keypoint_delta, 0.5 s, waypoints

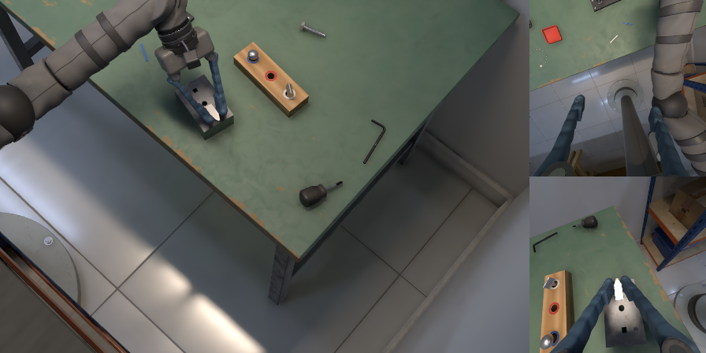R -63 1241 625, 37 79 -50, -82 2 -57, 14. L -458 1001 714, 0 100 0, 33 0 -94, 124. Camera 1304, 3 93 37, 100 -3 0

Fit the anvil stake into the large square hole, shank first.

R499505501518499511485500488
